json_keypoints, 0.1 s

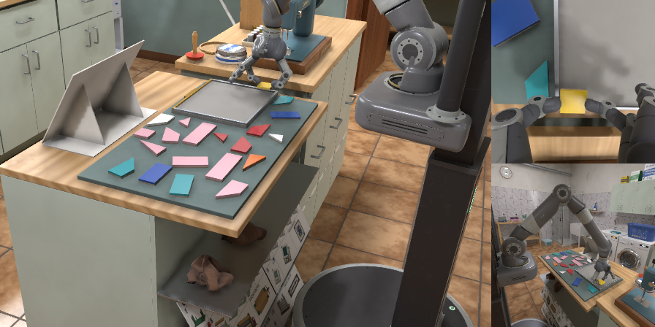R 578 -186 60, 4 0 -100, 99 13 4, 38, tips 0 -32 158, 30 113 166, 0 30 161, -30 113 166. Base. Camera -215 1496 756, 40 -78 -48, -88 -48 5
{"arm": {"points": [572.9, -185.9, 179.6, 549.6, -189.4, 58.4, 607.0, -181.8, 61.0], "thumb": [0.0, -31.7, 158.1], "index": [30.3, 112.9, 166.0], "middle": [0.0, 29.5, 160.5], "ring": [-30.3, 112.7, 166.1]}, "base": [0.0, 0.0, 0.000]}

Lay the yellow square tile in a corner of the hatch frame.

{"arm": {"points": [570.9, -184.9, 171.5, 554.0, -187.4, 50.8, 596.4, -182.2, 52.3], "thumb": [0.0, -29.7, 157.2], "index": [30.3, 112.5, 166.2], "middle": [0.0, 26.3, 159.4], "ring": [-30.3, 112.6, 166.2]}, "base": [0.1, 0.0, 0.000]}
